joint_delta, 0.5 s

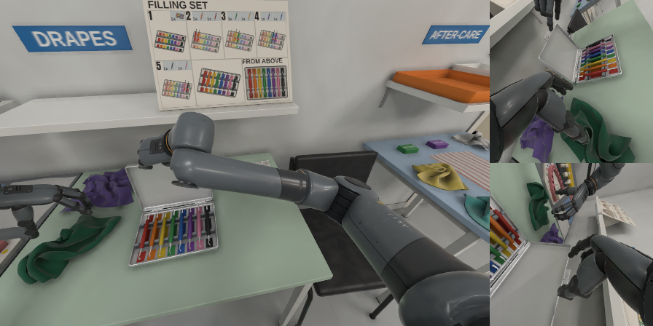R joints 65 26 -54 110 39 -63 -10, 563 159 1009, 66 7 -75, 2 99 11, 43, tips 17 6 124, 27 87 125, 6 44 75, -13 40 67. L joints -3 74 18 107 104 -81 -41, 478 429 911, -1 -1 -100, -58 82 0, 94, tips 17 9 123, 29 -102 125, 6 -102 125, -18 -102 121. Torso joints 554. Base. Head -8 38. Camera 135 -12 1321, 78 -11 -62, -14 -99 0

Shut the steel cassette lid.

R533476503410530538457499t500500500i500500500m500500499r500500499 L500500500500500500500499t500500500i500500500m500500500r500500500 E500500
